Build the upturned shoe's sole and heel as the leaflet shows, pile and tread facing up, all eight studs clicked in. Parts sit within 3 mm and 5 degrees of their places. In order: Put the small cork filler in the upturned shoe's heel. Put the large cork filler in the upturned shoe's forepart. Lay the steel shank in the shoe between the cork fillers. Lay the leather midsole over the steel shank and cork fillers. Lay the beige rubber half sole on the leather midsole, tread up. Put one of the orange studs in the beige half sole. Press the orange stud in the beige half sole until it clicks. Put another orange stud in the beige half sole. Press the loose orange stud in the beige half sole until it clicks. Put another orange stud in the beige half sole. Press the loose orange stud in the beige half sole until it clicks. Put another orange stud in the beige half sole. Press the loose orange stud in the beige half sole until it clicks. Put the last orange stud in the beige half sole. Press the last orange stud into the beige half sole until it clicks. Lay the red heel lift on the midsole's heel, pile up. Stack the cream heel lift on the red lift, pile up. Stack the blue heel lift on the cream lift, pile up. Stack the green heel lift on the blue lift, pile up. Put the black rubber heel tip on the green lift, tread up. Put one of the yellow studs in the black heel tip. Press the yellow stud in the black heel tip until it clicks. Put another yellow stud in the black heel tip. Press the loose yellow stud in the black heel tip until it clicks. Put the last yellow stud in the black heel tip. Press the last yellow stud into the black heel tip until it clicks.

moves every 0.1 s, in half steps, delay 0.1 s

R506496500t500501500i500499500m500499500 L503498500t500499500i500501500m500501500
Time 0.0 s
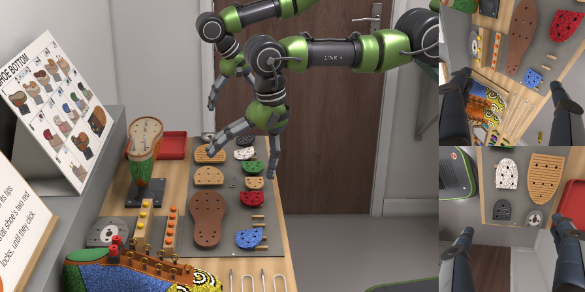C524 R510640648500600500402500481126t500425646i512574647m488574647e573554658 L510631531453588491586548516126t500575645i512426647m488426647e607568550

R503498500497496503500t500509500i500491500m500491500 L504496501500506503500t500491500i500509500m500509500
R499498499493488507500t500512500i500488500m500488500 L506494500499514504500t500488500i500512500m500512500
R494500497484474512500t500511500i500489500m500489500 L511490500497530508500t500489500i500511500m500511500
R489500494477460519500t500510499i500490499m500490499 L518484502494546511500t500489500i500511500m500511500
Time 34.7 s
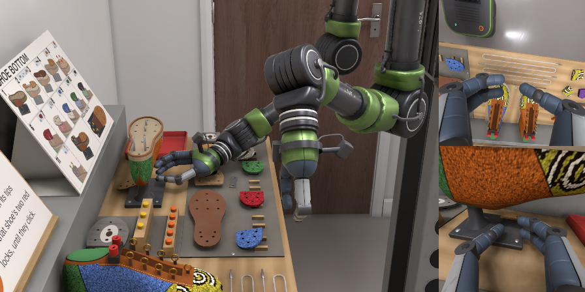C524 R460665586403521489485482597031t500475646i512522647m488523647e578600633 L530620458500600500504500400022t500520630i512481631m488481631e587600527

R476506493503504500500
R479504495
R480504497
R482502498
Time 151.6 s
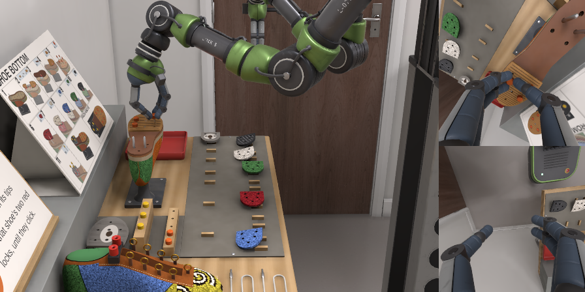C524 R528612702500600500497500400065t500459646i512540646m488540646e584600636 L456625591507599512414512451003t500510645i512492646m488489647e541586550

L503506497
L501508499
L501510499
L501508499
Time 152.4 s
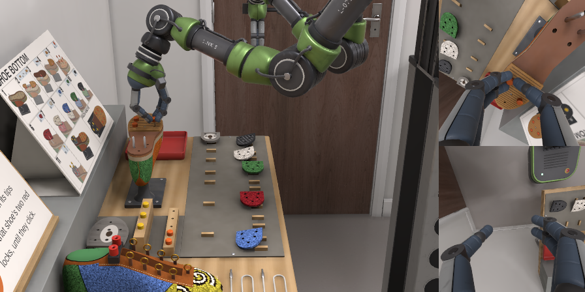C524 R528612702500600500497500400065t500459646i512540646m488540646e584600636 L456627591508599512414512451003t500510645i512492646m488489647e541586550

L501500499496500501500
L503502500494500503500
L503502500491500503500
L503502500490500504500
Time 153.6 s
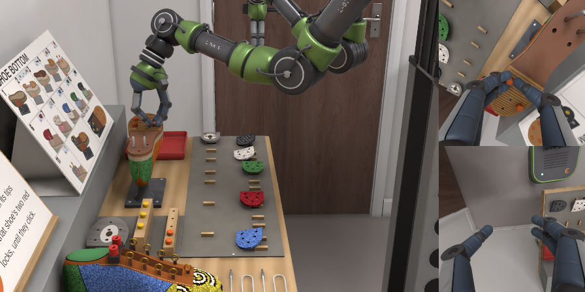C524 R528612702500600500497500400065t500459646i512540646m488540646e584600636 L456630591504600503413505450003t500510646i512492647m488489647e542586552

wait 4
L503500497
hold
hold
Lt500498499i500502499m500502499
Lt500499500i500500501m500501500
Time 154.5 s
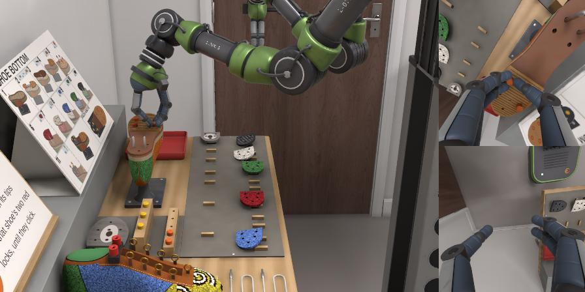C524 R528612702500600500497500400065t500459646i512540646m488540646e584600636 L456630591504600503413505450003t500510646i512492647m488489647e542586552

Lt500502500i500498500m500498500
Lt500503500i500497500m500497500
Lt500504500i500495500m500496500
Lt500506500i500492500m500494500
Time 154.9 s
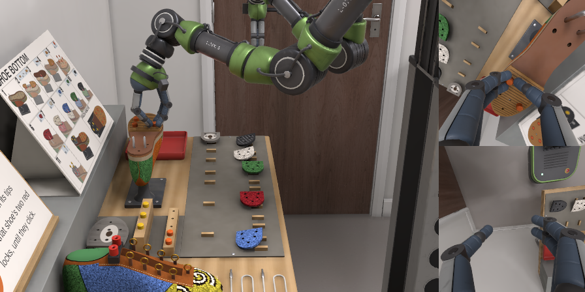C524 R528612702500600500497500400065t500459646i512540646m488540646e584600636 L456630591504600503413505450005t500512646i512491647m488487647e542586552

Lt500506500
Lt500506500i500497499m500499499
Lm500501500
Lt500503501m500502500
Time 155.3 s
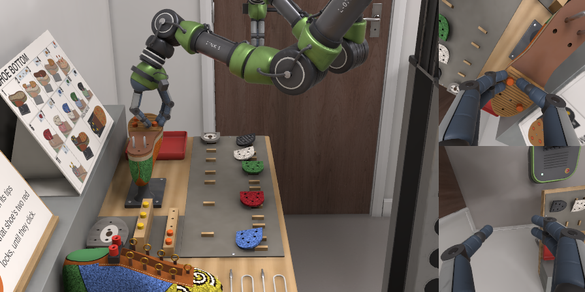C524 R528612702500600500497500400065t500459646i512540646m488540646e584600636 L456630591504600503413505450016t500516645i512484647m488482647e542586552

hold
L501496499
L503488500
L506478503
L514474509t500499500
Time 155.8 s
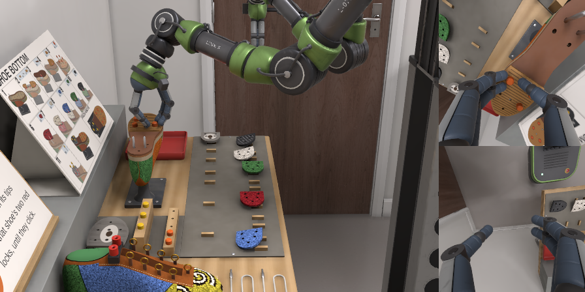C524 R528612702500600500497500400065t500459646i512540646m488540646e584600636 L456630591504600502413505450017t500519646i512485646m488484647e542586552

L528478515
L531490515t500498499
L524500510
L513510504t500499500
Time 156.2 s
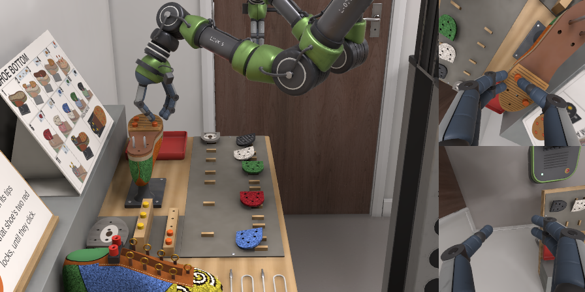C524 R528612702500600500497500400065t500459646i512540646m488540646e584600636 L460627593504600503413505450016t500517646i512485646m488484647e543586553

L506516500
L503520497
L503524497
L504526499
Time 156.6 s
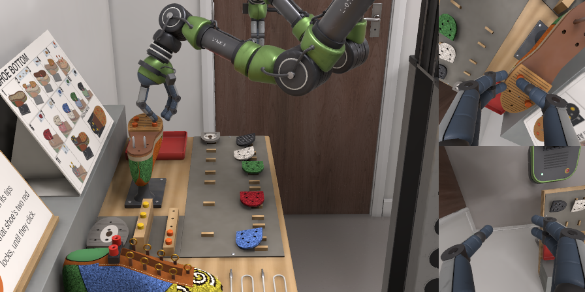C524 R528612702500600500497500400065t500459646i512540646m488540646e584600636 L460628594503600502414504450014t500515645i512485646m488484647e544586553

hold
L506516500t500503502
L507502499
L503492497
L494490491t500504502
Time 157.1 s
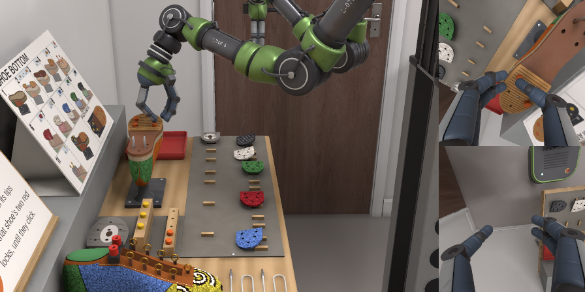C524 R528612702500600500497500400065t500459646i512540646m488540646e583600636 L460628594502600502413503450013t500515644i512485646m488484647e544586553

L483492486t500503502
L478496483
L479506484t500499500
L487520490t500498499
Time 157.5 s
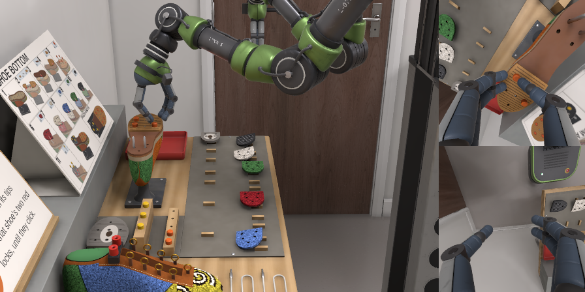C524 R528612702500600500497500400065t500459646i512540646m488540646e584601636 L458627592504600502413505450017t500518647i512485646m488484647e542586553

L496526496
L500520497
hold
hold
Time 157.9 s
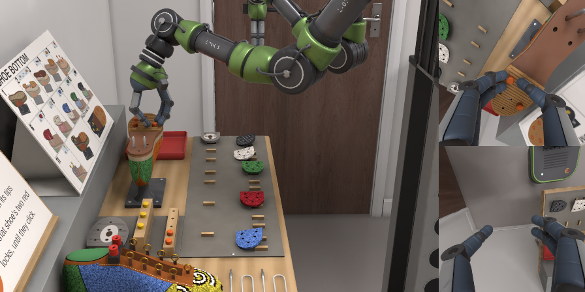C524 R528612702500600500497500400065t500459646i512540646m488540646e584600636 L456630591504600503413505450015t500516646i512485646m488484647e541585552

hold
Lt500495500i500504500m500505500
hold
Li500504500m500505500
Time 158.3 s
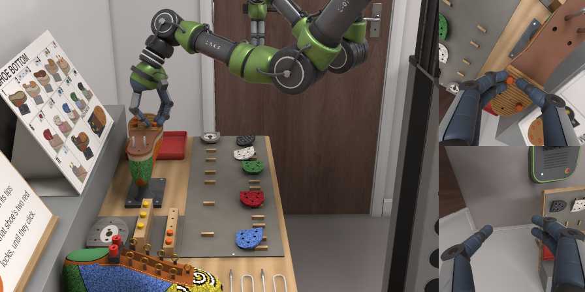C524 R528612702500600500497500400065t500459646i512540646m488540646e584600636 L456630591503600503413504450011t500515645i512486646m488486647e542585552

Lt500495500i500505500m500505500
Lt500495500i500499500m500505500
Lt500495500i500499500m500501500
Lt500499499i500502499m500502499
Lt500496498i500506499m500504498
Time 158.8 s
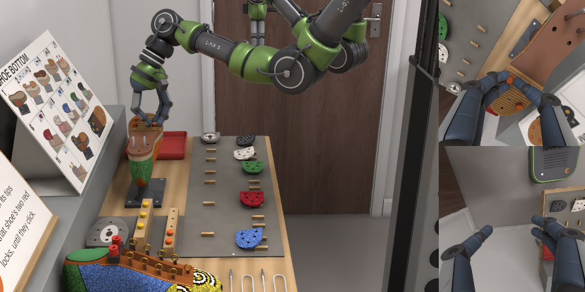C524 R528612702500600500497500400065t500459646i512540646m488540646e584600636 L456630591503600503413504450005t500510646i512487647m488490648e541585552

Lm500505498
L506502497i500504499
L504498499
hold
L503496497
hold
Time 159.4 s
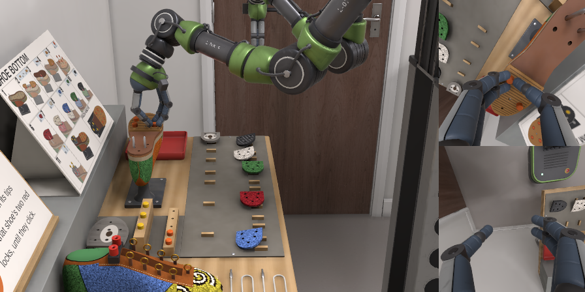C524 R528612702500600500497500400065t500459646i512540646m488540646e584600636 L456630591504600503413504450003t500510645i512489647m488491647e542585552

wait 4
L504496499t500497499m500502499
hold
hold
hold
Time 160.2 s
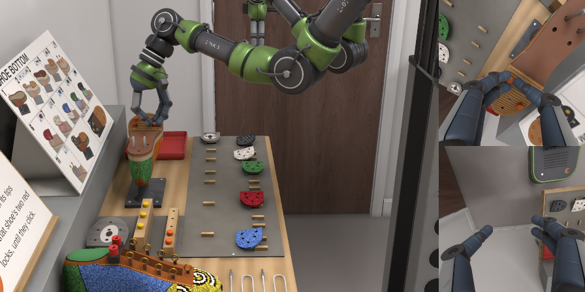C524 R528612702500600500497500400065t500459646i512540646m488540646e584600636 L456630591504600503413505450002t500510645i512491646m488492646e542585552

L503498497
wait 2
Lt500498499
Lt500501499i500497500m500497500
Lt500505500i500494501m500493501
Lt500506501i500494501m500492501
Lt500506501
Lt500503500m500497500
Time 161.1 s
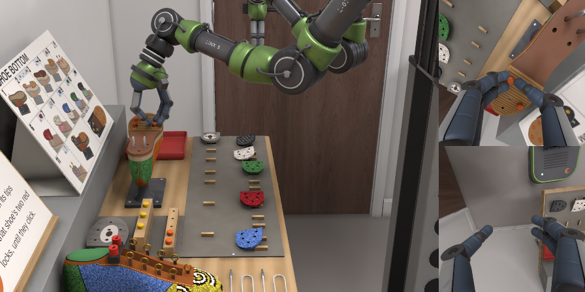C524 R528612702500600500497500400065t500459646i512540646m488540646e584600636 L456630591504600503413505450009t500514645i512487647m488487647e542586552

hold
Li500499500
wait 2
L503480497
L504452496
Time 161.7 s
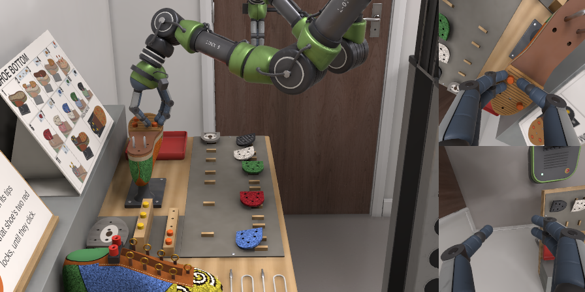C524 R528612702500600500497500400065t500459646i512540646m488540646e584600636 L456630591504600503413505450015t500516645i512485647m488485647e542585552

L508436473500502500500
L514440437500504500500
L522460396
L526480372500506500500
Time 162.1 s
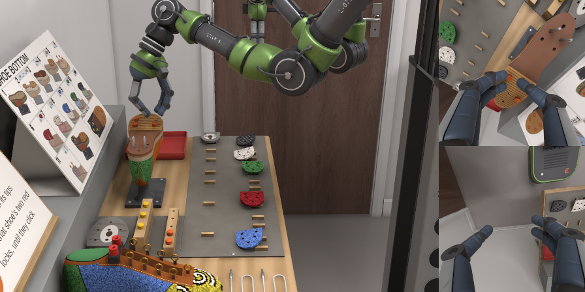C524 R528612702500600500497500400065t500459646i512540646m488540646e584600636 L457621586504600502413505451015t500516645i512485647m488485647e542586551

L529492360500506500500
L531500356500506500500
L531500356500506500500
L529502358499506501500
